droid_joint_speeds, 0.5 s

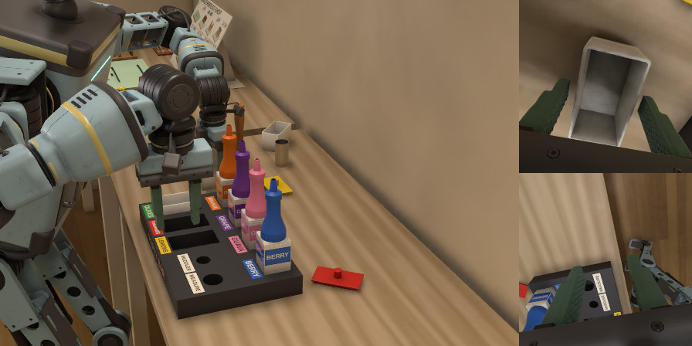R joints 103 85 -65 119 -80 108 106, 349 -433 292, 0 0 -100, -94 -35 0, 45. L joints 98 64 -106 129 70 -74 -82, 340 280 53, 1 1 -100, 49 -87 0, 74. Torso joints 473. Base. Camera 509 -1392 829, -3 90 -43, 100 3 -1

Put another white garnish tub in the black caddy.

[0.00, 0.00, 0.00, 0.00, 0.00, 0.00, 0.00, 0.59, 0.03, 0.02, 0.03, 0.03, 0.04, -0.04, 0.00, 0.53, 0.000, 0.000, 0.000, 0.000]
